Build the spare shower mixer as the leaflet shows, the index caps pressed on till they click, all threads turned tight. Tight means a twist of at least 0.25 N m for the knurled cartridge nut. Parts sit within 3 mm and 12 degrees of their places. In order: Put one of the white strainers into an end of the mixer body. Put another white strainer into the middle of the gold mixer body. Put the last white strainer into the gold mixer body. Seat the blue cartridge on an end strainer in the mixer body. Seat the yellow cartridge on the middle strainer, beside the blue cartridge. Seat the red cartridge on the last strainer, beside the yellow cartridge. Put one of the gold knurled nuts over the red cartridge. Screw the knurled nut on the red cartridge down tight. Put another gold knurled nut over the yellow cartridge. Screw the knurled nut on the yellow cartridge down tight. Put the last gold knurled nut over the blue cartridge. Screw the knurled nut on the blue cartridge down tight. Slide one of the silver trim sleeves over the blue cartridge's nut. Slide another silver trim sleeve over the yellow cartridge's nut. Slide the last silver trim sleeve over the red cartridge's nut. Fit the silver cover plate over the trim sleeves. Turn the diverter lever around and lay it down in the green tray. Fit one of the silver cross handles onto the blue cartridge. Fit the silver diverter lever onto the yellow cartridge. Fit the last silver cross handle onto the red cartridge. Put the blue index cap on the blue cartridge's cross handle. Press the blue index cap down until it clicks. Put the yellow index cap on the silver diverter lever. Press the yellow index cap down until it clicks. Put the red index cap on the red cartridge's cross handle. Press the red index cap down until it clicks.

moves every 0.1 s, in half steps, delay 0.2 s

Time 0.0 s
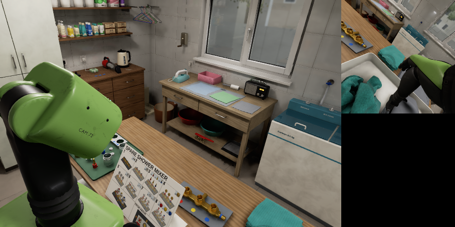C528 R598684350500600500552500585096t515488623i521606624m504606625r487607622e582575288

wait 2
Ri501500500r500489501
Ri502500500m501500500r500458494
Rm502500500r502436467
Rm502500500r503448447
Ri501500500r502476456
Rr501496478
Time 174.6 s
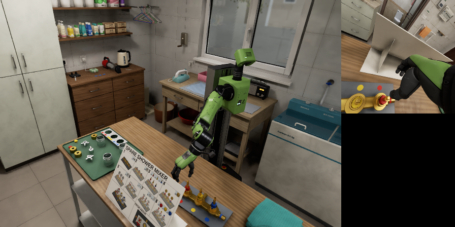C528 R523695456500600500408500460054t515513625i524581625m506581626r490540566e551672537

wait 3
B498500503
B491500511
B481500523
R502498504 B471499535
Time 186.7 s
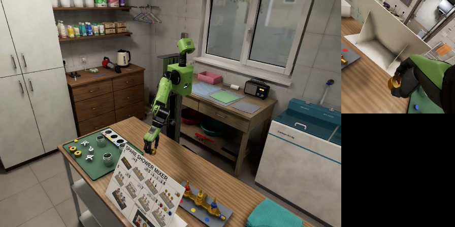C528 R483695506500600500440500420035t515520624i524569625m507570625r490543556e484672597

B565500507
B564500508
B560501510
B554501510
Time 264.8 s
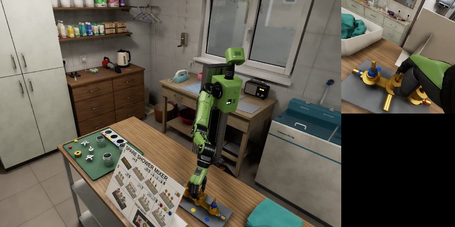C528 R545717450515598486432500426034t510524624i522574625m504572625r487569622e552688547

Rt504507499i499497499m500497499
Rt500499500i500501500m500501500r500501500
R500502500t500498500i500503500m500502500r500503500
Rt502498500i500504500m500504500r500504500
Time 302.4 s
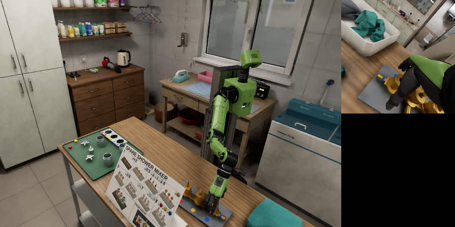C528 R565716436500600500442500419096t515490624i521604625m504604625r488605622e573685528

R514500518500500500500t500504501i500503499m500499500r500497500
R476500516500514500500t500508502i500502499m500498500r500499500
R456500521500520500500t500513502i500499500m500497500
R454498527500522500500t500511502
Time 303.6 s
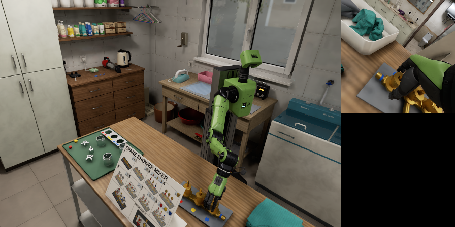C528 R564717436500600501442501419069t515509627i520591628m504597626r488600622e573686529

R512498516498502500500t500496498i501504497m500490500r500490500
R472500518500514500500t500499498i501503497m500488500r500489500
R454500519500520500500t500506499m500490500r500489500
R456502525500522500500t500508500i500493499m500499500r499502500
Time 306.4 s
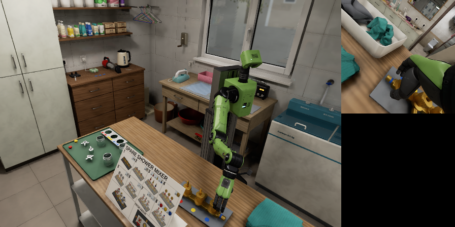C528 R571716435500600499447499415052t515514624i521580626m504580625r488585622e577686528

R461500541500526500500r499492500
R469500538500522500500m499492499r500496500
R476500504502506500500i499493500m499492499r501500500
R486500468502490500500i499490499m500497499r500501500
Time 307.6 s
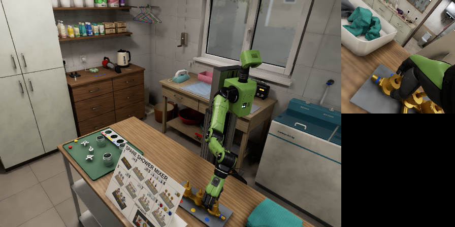C528 R560717436500600500439500421052t515514624i521580625m504580625r487581621e572684528

R556500507
R516500522500504500500
R476500522500514500500
R456500525500520500500r499496500
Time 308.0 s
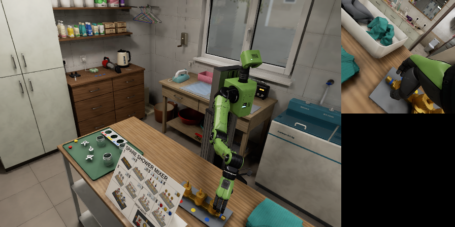C528 R572716434500600500449500414052t515514624i521580625m504580625r487582622e577684527

R454500533500524500500r499493500
R459500541502526500500r499492500
R467500538502522500500m499492499
R478500504502506500500i499493500m500493499r500499500
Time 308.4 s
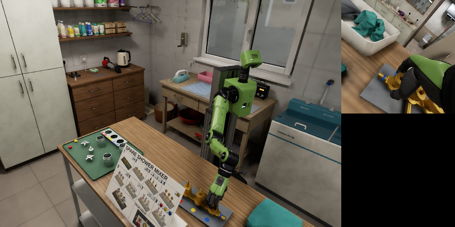C528 R564716438500600499438499422057t515514624i522584625m504586626r487581622e573687530

R491500464502488500500i499490500m500498500r500501500
R521500448500474500500i500493500m500501500r500502500
R549500455500470500500i500499500
R562500481500478500500
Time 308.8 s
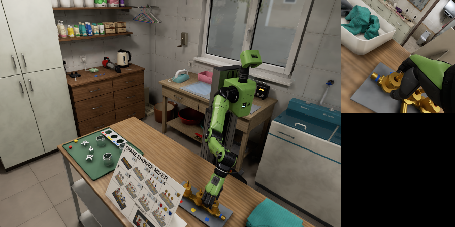C528 R560716436500600500438501422051t515513624i521579625m504579625r487579622e571685529

R556498507498488500500i500502500
R516500520498502500500i500502500
R474500522500514500500
R454500527502522500500r500497500
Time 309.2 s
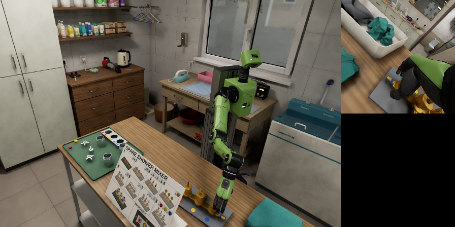C528 R572716434500600500449500414051t515513624i521579625m504580625r487582622e577685527

R454500533500524500500r499493500
R461500541500526500500r500492499
R469500538502522500500i500499500m500492500r500496499
R478500502502506500500i499492500m500493500r500501500
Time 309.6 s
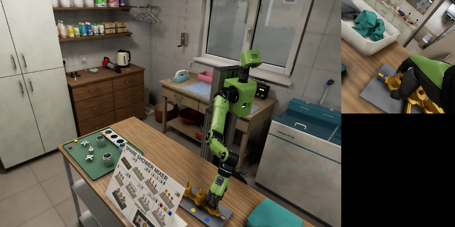C528 R563716438500600499438499422057t515514624i522584625m504586625r487581622e573687530

R491500464502488500500i499490500m500498500
R521500448500474500500i499493500m500501500
R549500453500470500500i500499500
R562498481500478500500i500501500
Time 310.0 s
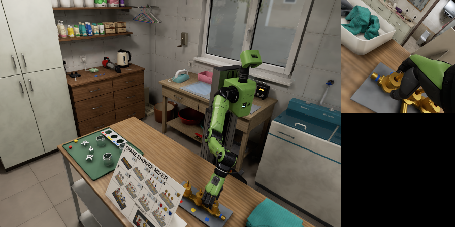C528 R560716437500600500438500422051t515513624i521579625m504579625r487580622e571686529

R554498507498490500500i500502500
R516500522498502500500i500502500
R474500522500514500500
R456500525502520500500
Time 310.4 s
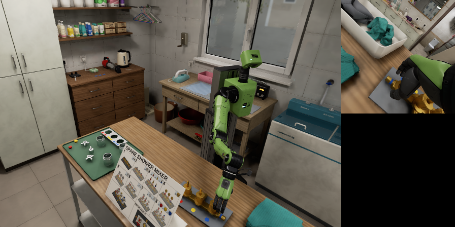C528 R572716434500600500449500414051t515513624i521579625m504580625r487582622e577685527

R454500533502524500500r499493500
R461500541502526500500r499492499
R469500538502522500500m499493499r500496500
R478502502502506500500i499492500m499493499r500501500
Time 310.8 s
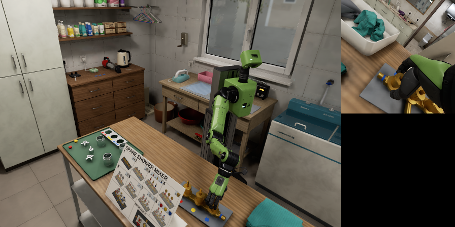C528 R563716438500600499438500422057t515514624i522584625m505586626r488581622e573687529

R491500464500488500500i499490500m500498500r500502500
R521500448500474500500i499493500
R549500455500470500500i500499500m500501500
R562498481500478500500i500501500m500501500
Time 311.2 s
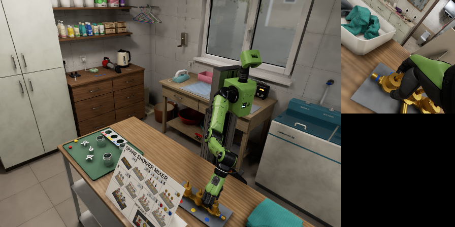C528 R560716436500600500438500422051t515513624i521579625m504579625r487581621e571686529

R554498507498488500500i500502500
R516500520498504500500i500502500
R476500522500514500500
R456500525502520500500r500496500
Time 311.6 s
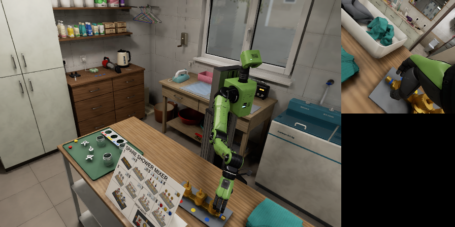C528 R571716434500600500449500414051t515513624i521579625m504580625r487583621e577685527

R454502533502524500500r499493500
R461500541500526500500r500492500
R469500536502522500500m499492499r500496500
R476500502502506500500i499492500m500492499r500501500
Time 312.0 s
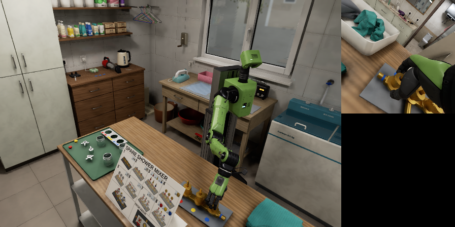C528 R563716438500600499438499422057t515514624i522584625m504586626r487581621e573687529

R486500468502490500500i499490500m500498500
R496500468500490500500i499493500m500501500
R498500486500496500500i500499500
Ri500501500
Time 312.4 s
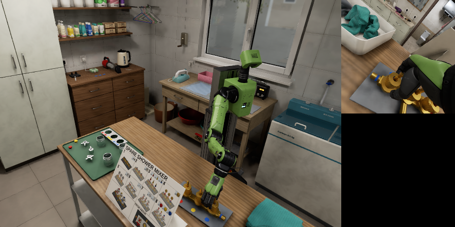C528 R559716437500600500437500423051t515513624i521579625m504579625r488580621e571686529

hold
R504500498500498500500i500502500
R528500482500486500500
R554500469500474500500
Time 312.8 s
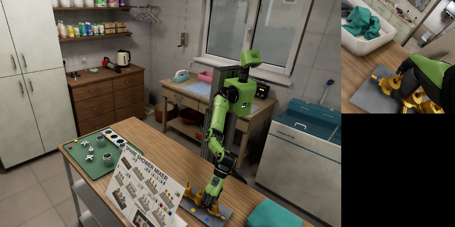C528 R559716436500600500437500422051t515513624i521579625m504580625r487581621e572684528

R564498483498478500500
R556498507498490500500
R516500520500504500500
R474500522500514500500
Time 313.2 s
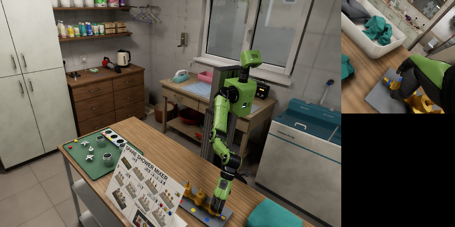C528 R570716433500600500449500414052t515513624i521580625m504580625r487581621e577683526

R456502527500520500500
R454502533502524500500r498493500
R459500541502526500500r499492500
R467498542502524500500t500501500i500499500m498498500r500498500
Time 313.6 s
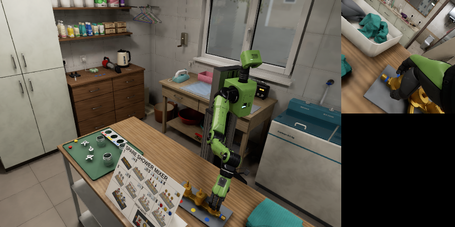C528 R566716437500600499441499419054t515513624i521580625m506585626r488586622e574687529

R474500524504508504500t500508499i498490499m500497499r500498500
R486498496506488506500t501518498i498482499m500497499r500497500
R494498480508478508500t502527495i499479498m500494499
R498500478508474508500t502518496i500485498m500495499r501496500
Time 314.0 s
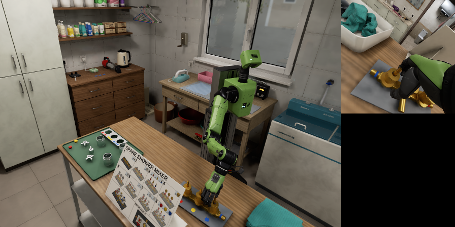C528 R559716442498600501434499425051t515517624i521583625m504584625r487580622e569689532

R506500482506474510500t499485502i501503501m500499501r500503500
R514498484504474510500t500481502i501506501r500503500
R516500486504474510500t501480502i501507501m500501501
R510502490506476512500t500500501i500496500m500496500r500495500
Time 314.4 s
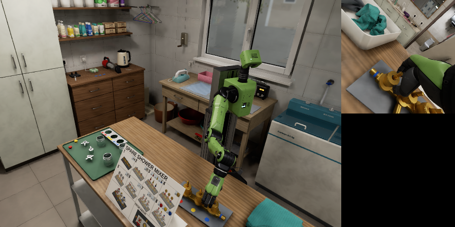C528 R558716438491599505449500414039t514524623i521576625m504579625r488578622e571685529

R504500496504478512500t500506500i500495500m500495500r500495500
R504500498504478512500t500507500m500495500r500495500
R506502498504480512500t500506500i500494500m500495500r500495500
R506502498504482510500t500505500i500493500m500495500r500495500
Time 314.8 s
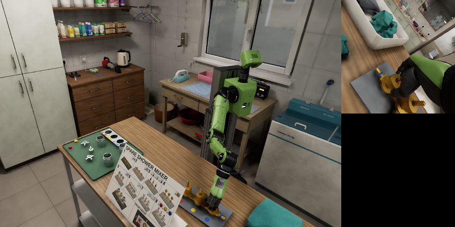C528 R560716437482598506465500406043t515518625i521575626m504576625r487575622e573685528

R504500498502488506500t500501500i500496500m500495500r500495500
Rt500500499i500499499m500495500r500495500
R502500500t500508498i500493498m500499499r500495500
Rt501521495i500487497m500497498
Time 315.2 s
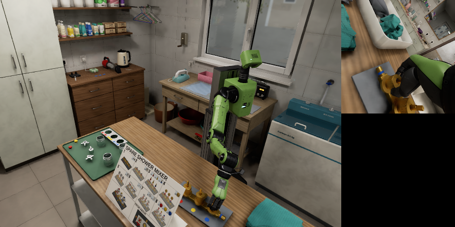C528 R561717436475597506475500403038t515519625i521573626m504571626r487569622e573686528

Rt502526494i500484497m500495498
R502500500500502498500
R500500500498510494500i499484496
R498500500496518488500t502525493i499483495m501494498
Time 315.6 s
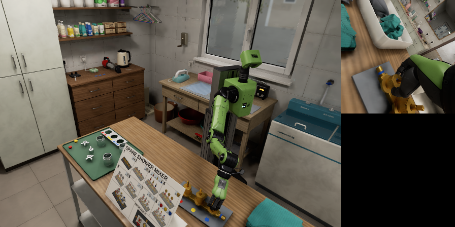C528 R561717436475597506475500403036t515521624i522572626m504571625r487565622e573686528

R496500500496524486500t503527492i499482495m501493498
R496500500494526486500t504528492
R496500502494526486500t506531491i498481495m500492498
R496500502494526486500t508532489i498481494m500491497
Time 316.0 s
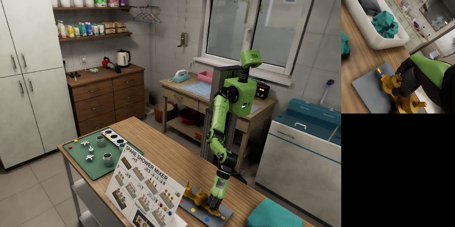C528 R561717436484599506462500408035t512521624i522571626m504571625r487565622e573685528

R496500502492526486500t509532490i498480494
R496500502492526486500
R496500504492526488500
R496500504490526488500t511532490
